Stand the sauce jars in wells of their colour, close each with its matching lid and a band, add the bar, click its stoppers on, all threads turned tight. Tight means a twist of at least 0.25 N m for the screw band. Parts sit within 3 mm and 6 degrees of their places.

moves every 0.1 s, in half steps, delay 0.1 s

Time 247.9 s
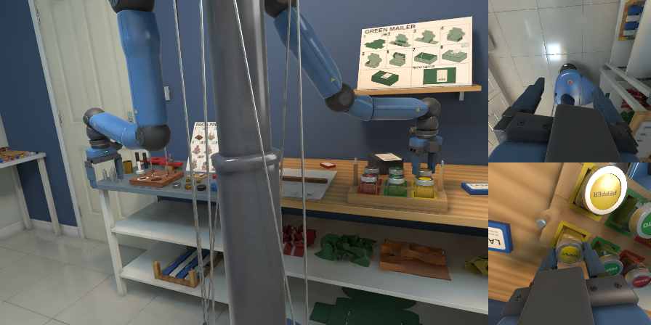C515 R654601543500600500400500500052e576527535 L368588543500600500563500577094e429540493

R500498502500572500500
R500498502502552500500
R500498502502536500500
R500498502500526500500
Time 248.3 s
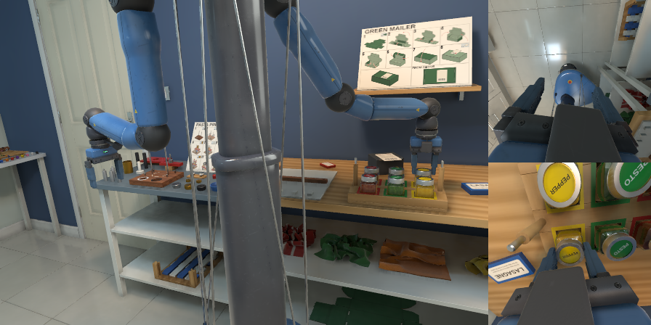C515 R654601543500600500408500540052e576527535 L368588543500600500563500577094e429540493

R498498500500524500500
R498498500502522500500
R500498500502522500500
R500498502500522500500
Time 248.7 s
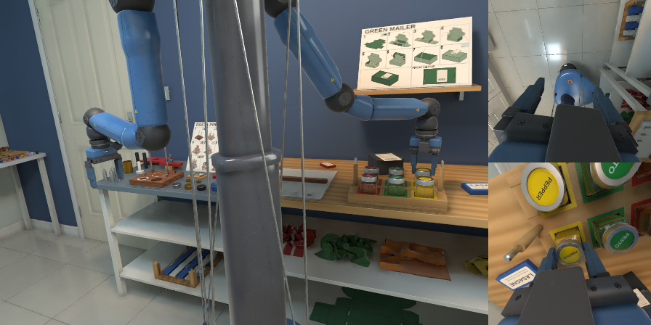C515 R654601543500600500417500556052e576527535 L368588543500600500563500577094e429540493

R500498502500522500500
R500498502502522500500
R500498502502522500500
R498498500500522500500
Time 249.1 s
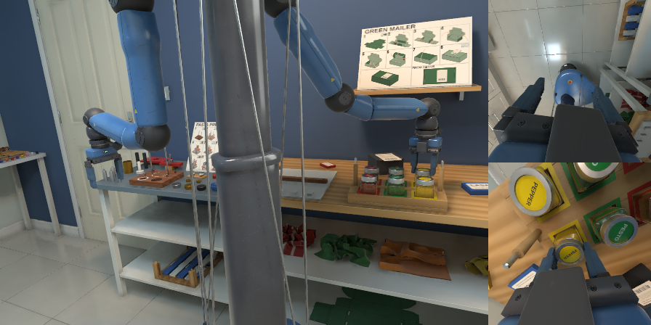C515 R654601544500600501428500570052e576527535 L368588543500600500563500577094e429540493

R498498500500518500500
R498498500500512500500
R498498500500510500500
R498498500500510502500
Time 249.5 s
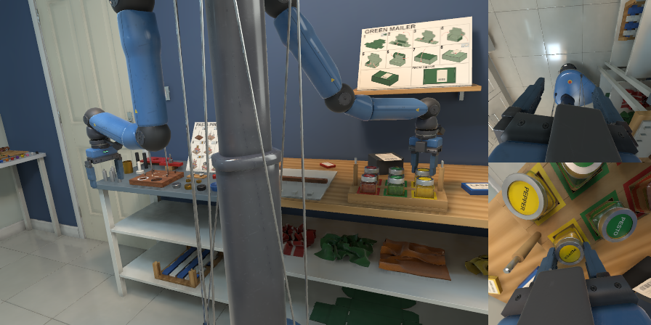C515 R654601544501600500434500576051e576527535 L368588543500600500563500577094e429540493

R498498500500498500500
hold
R500498500500500500500
hold
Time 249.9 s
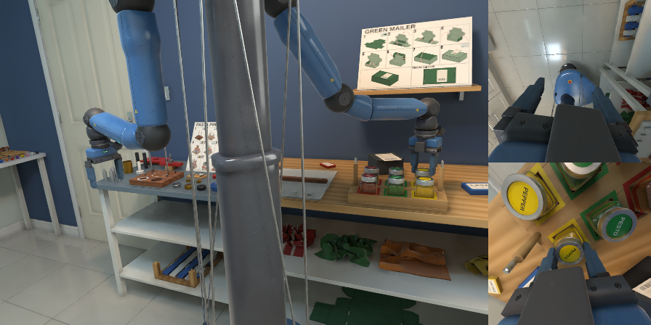C515 R654601544501600500434500575051e575527536 L368589543500600500563500577094e429540493

hold
R500498500500500500510
R500498500500500500509
hold
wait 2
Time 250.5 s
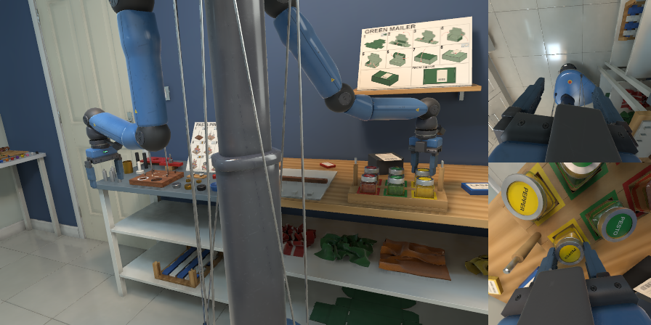C515 R654601544501600500434500575060e576527536 L368589543500600500563500577094e429540493

hold
R498498500
R496482500500498500500
R492466503500496500500
R474462515500484500500
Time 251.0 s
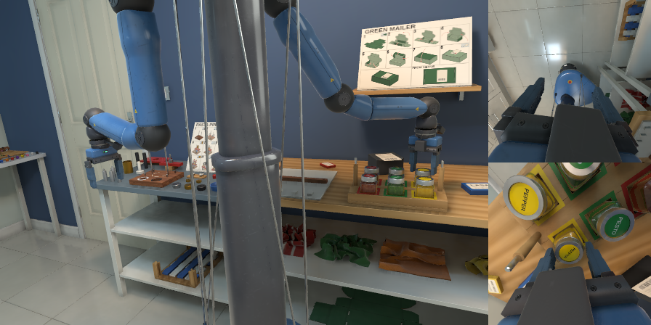C515 R654599544501600500434500575060e575527536 L368589543500600500563500577094e429540493

R449466528500472500500
R428468539500462500500
R417470544500456500474
R413478546500454500500
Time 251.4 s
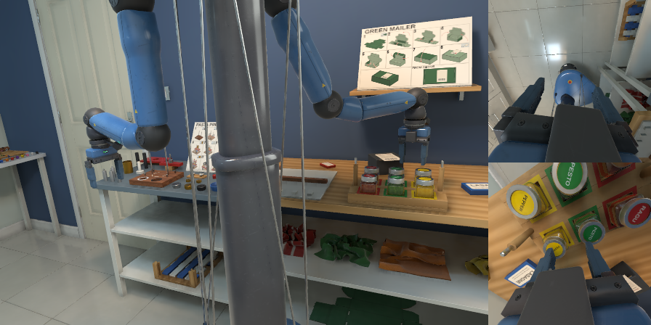C515 R641591551501600501418501557060e560534537 L368589543500600500563500577094e429540493

R411484549500454502500
R411490549500452502500
R411496549500452502500
R411500549500454502500
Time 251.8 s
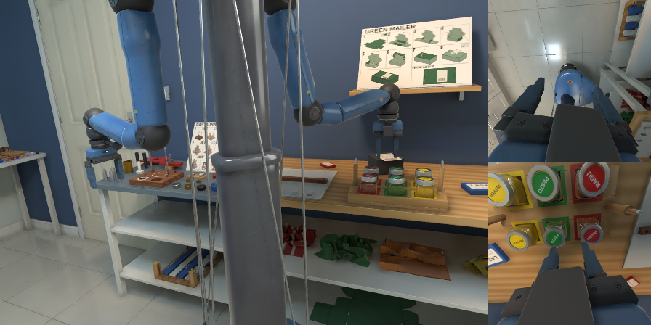C515 R624587560501600501404501529039e548538536 L368589543500600500563500577094e429540493

R411500551500454500500
R411502551500454500500
R411504549500454502500
R411506547500454502500
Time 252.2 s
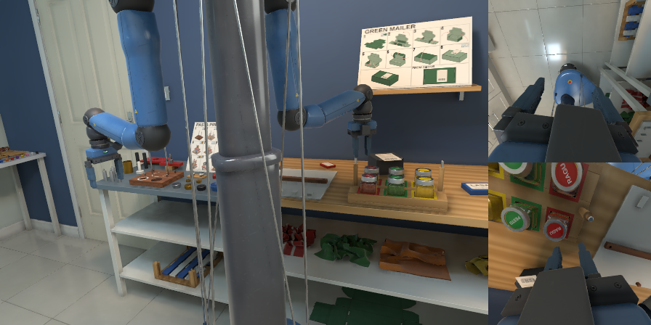C515 R604587571501600500400501494034e534539533 L368589543500600500563500577094e429540493

R411508549500454502500
R411510549500454502500
R411512549500454500500
R413512548502454500500
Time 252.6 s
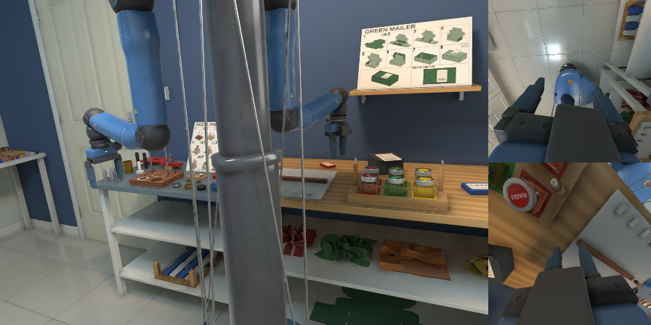C515 R584589582500600500409500459034e526539528 L368589543500600500563500577094e429540493

R413514548502454502500
R411514549500454502500
R411514551500454502500
R415514548500456502500
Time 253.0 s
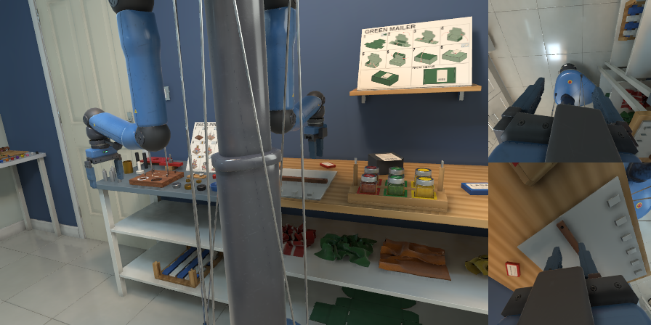C515 R565592592501600500429501429034e525539523 L368589543500600500563500577094e429540493

R421512546500460502500
R440510535500468502500
R460506523502478502500
R479502512502490502500
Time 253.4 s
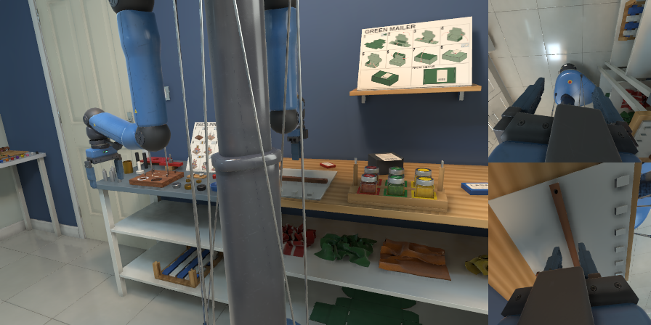C515 R548594601501600499454500411034e528539524 L368589543500600500563500577094e429540493

hold
hold
R502500500500500500500
hold
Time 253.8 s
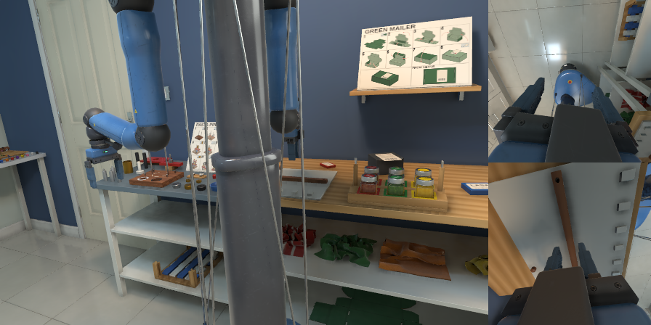C515 R546595603500600500458500409034e528539525 L368589543500600500563500577094e429540493

hold
hold
R498516502
R496534504
R495548505
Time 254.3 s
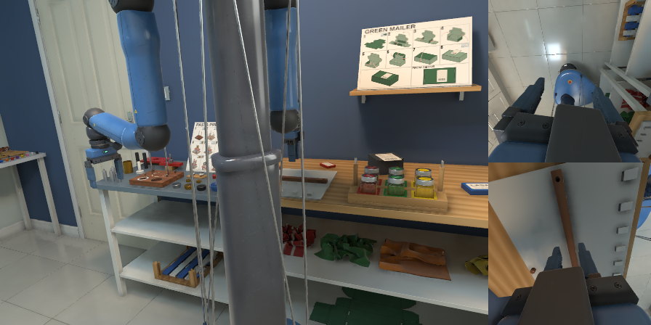C515 R545597603500600500458500409034e528539525 L368589543500600500563500577094e429540493

R495558505
R495556505
R495546505
R494540503
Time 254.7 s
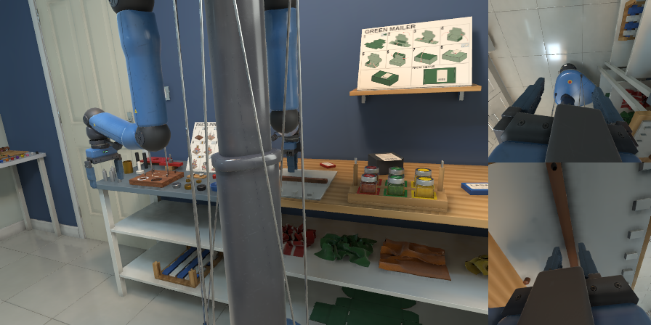C515 R544609604500600500458500409034e528539527 L368589543500600500563500577094e429540493

R494538503
R494534503
R496528502
R498516500
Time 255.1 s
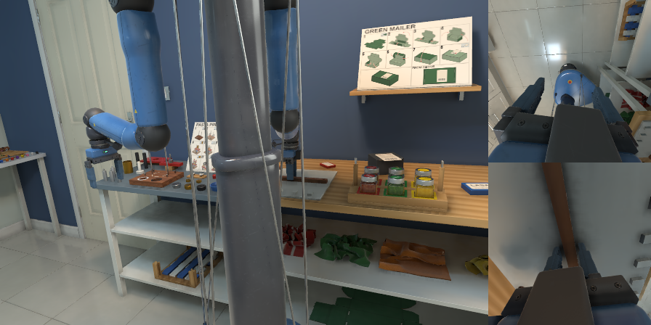C515 R543618605500600500458500409034e529540529 L368589543500600500563500577094e429540493

hold
hold
R500498500500500500481
hold
hold
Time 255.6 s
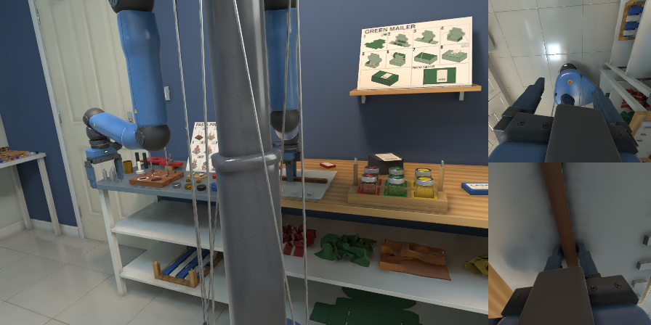C515 R543619605500600500458500409026e529540529 L368589543500600500563500577094e429540493

hold
hold
hold
R500500500500500500493
R500500500500500500504
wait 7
R500502498
hold
hold
R504484498
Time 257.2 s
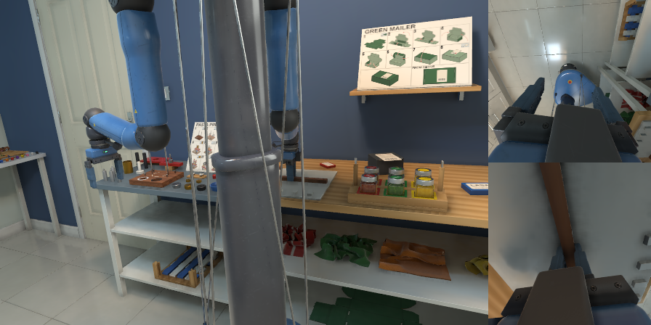C515 R543619605500600500458500409021e529540529 L368589543500600500563500577094e429540493

R511464495
R533448486
R556440475
R569438470
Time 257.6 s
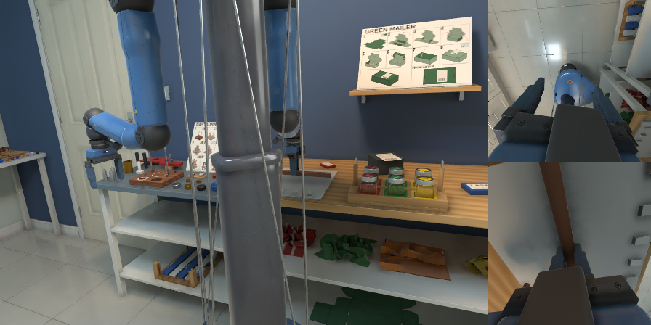C515 R550608602500600501458500409021e528539526 L368589543500600500563500577094e429540493

R575438467
R577438467
R577438467
R577438467
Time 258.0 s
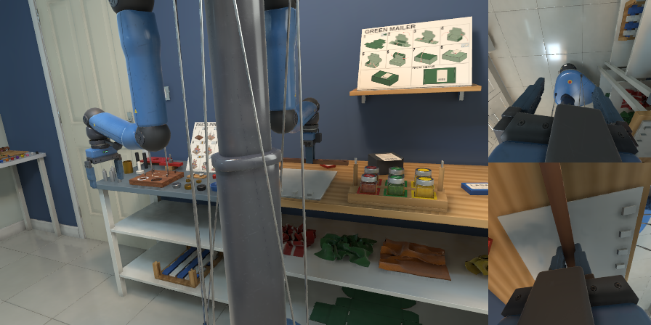C515 R566594595500600501458500409021e526539525 L368589543500600500563500577094e429540493

R579440467
R580446462
R583454456
R585464452
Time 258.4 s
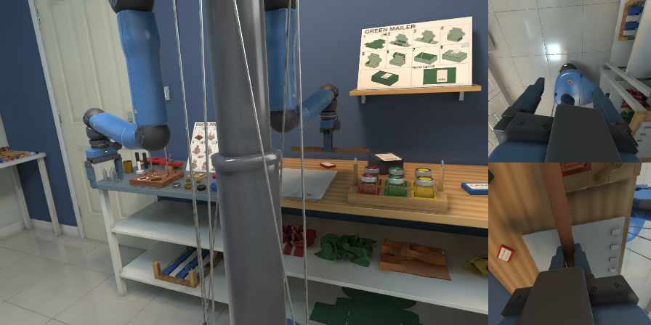C515 R581584587500600501458500409021e528540529 L368589543500600500563500577094e429540493

R583474450
R571484453
R562492459
R552498462
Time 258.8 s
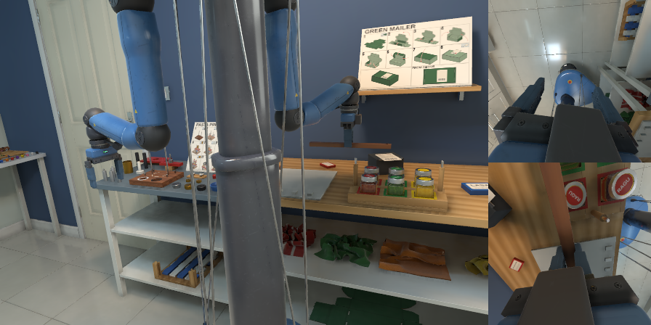C515 R598579577500600501458500409021e533539533 L368589543500600500563500577094e429540493

R548500460
R556500449
R567502434
R568506424
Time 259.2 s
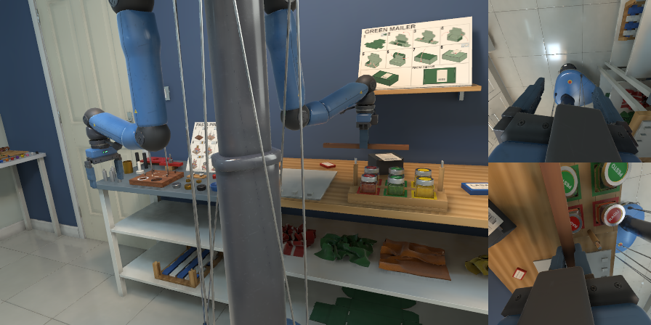C515 R610579566500600500458500409021e538539535 L368589543500600500563500577094e429540493

R565508420
R557510417
R547512420
R533508442
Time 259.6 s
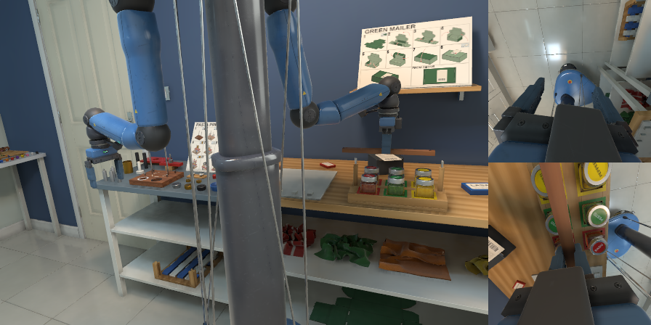C515 R625582546500600501458500409021e548538534 L368588543500600500563500577094e429540493

R518504466
R510502483
R505500489
hold
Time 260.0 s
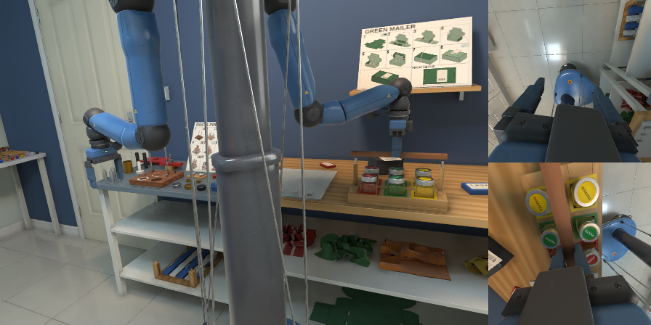C515 R628582541500600500458500409021e550537533 L368589543500600500563500577094e429540493

hold
R500500500
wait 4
R500502502
R500504502
R502506502
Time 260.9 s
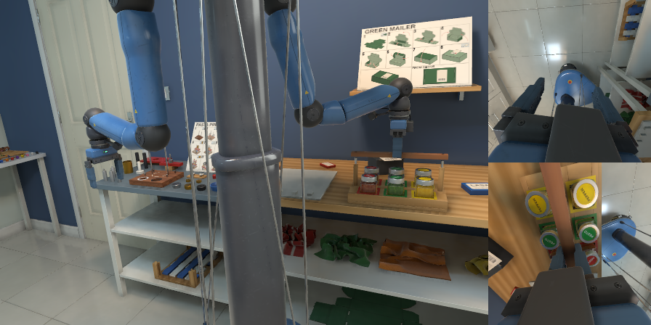C515 R628583541500600500458500409021e550537533 L368589543500600500563500577094e429540493

R500508500
R500508500
R500508500
R500506500
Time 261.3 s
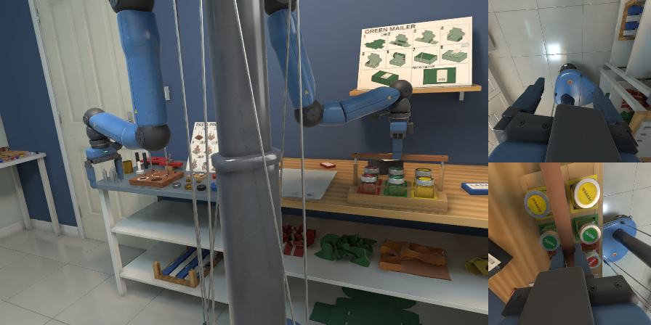C515 R628585541500600500458500409021e550537533 L368589543500600500563500577094e429540493

hold
hold
hold
R500508500
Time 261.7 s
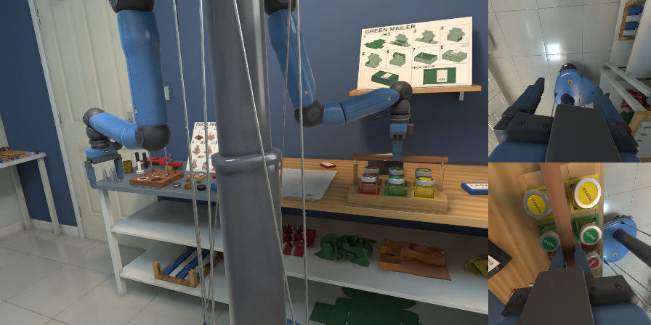C515 R628585541500600500458500409021e550537533 L368589543500600500563500577094e429540493

R500518500
R500522500
R500520500
R500512500
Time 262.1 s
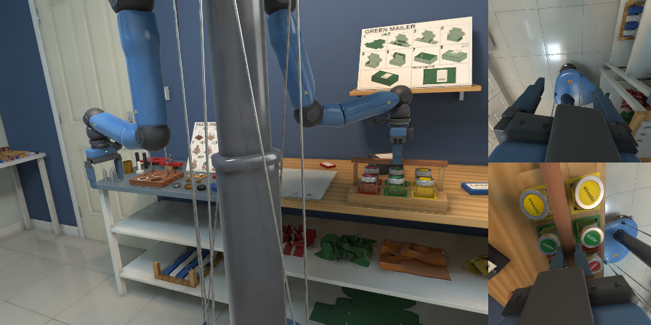C515 R628590541500600500458500409021e549537533 L368589543500600500563500577094e429540493

hold
hold
R500502500502500500511
hold
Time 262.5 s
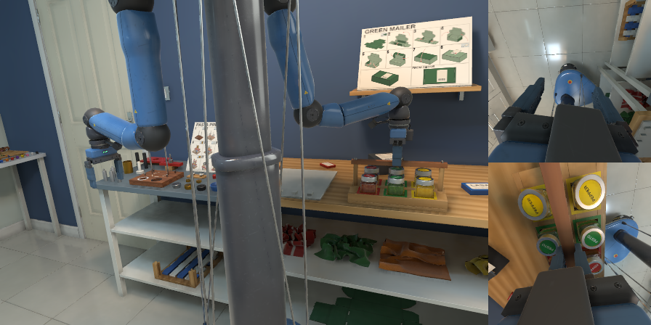C515 R628590541500600501458501409021e549537533 L368589543500600500563500577094e429540493

R500502500500500500500
hold
R498488500
R496470502
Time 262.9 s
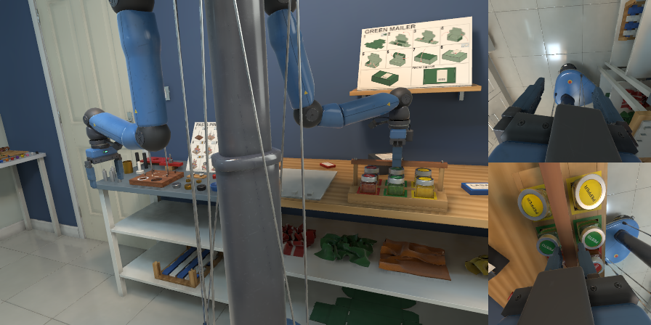C515 R628590541500600501458500409032e549537533 L368589543500600500563500577094e429540493

R486462516500496500500
R468466536500492500500
R452472556500490500500
R440474570500486500500
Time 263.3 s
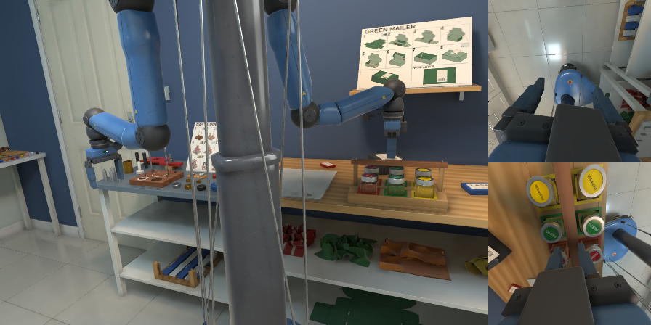C515 R623583547500600500461501408032e546538533 L368588543500600500563500577094e429540493

R434476576500484500495
R433480578500486502500
R431486579500486502500
R431492579502484500500
